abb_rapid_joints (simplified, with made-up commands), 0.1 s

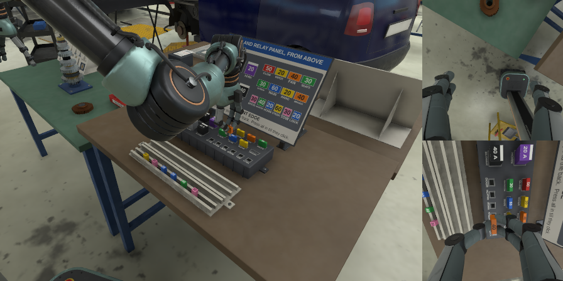R joints 0 44 92 42 -86 28, 438 -482 1002, 9 -4 -100, 89 -44 9, 2, tips 0 -8 144, 12 11 146, -12 11 146. L joints 23 21 92 21 -114 91, 514 360 1084, 0 0 -100, 0 -100 0, 126, tips 0 75 145, 12 -74 147, -12 -74 147. Torso joints 931. Base. Camera -226 -625 1442, 78 23 -59, 29 -96 1
T_ROB_R: MoveAbsJ [-0.3,44.1,92.3,41.8,-86.5,27.6], v10, fine, tool0;
T_ROB_R: g_MoveTo 2.3;
T_ROB_R: Set_thumb [0.0,-8.5,144.4];
T_ROB_R: Set_index [11.5,11.2,145.9];
T_ROB_R: Set_middle [-11.5,10.6,146.2];
T_ROB_L: MoveAbsJ [22.5,21.1,91.6,21.5,-114.0,90.7], v10, fine, tool0;
T_ROB_L: g_MoveTo 126.1;
T_ROB_L: Set_thumb [0.0,75.1,145.4];
T_ROB_L: Set_index [11.5,-74.1,146.5];
T_ROB_L: Set_middle [-11.5,-74.1,146.5];
Set_torso [931.4];
Set_base [0.0,0.0,0.0];

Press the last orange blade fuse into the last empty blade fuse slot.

T_ROB_R: MoveAbsJ [4.1,45.5,80.5,43.8,-81.9,19.3], v500, fine, tool0;
T_ROB_R: g_MoveTo 0.0;
T_ROB_R: Set_thumb [0.0,20.9,125.9];
T_ROB_R: Set_index [11.5,-13.7,132.9];
T_ROB_R: Set_middle [-11.5,-14.1,132.8];
Set_base [-0.1,-0.1,0.0];
